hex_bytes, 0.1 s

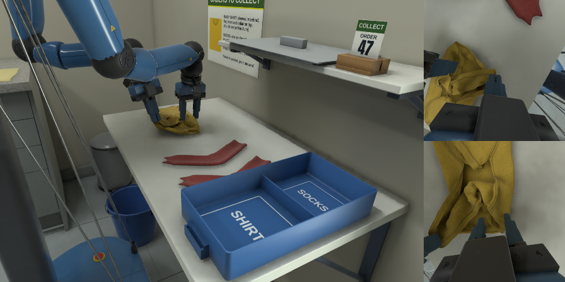R -77 381 988, -7 99 12, 88 1 47, 41. L -185 364 919, 28 95 -11, -76 15 -63, 2. Base. Camera 1257, 1 44 90, 100 -1 0

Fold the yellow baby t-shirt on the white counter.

80F7F283F800800800909800800800800800800FED800800800
